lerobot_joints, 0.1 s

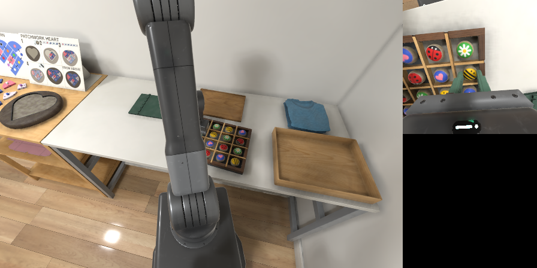R joints -6 38 113 0 29 30, 420 -30 863, 0 0 -100, 41 91 0, 31. Torso joints 476. Base. Camera -92 -7 1512, 63 -6 -77, -10 -100 0
{"j1.pos": -5.6, "j2.pos": 37.9, "j3.pos": 113.4, "j4.pos": 0.1, "j5.pos": 28.6, "j6.pos": 29.6, "grip.pos": 28, "t1.pos": 475.9, "forward.pos": 0.0, "left.pos": 0.0, "turn_left.pos": 0.0}

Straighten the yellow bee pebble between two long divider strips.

{"j1.pos": -5.1, "j2.pos": 38.1, "j3.pos": 113.4, "j4.pos": 0.1, "j5.pos": 28.4, "j6.pos": 29.2, "grip.pos": 25, "t1.pos": 475.8, "forward.pos": -0.1, "left.pos": -0.1, "turn_left.pos": 0.0}
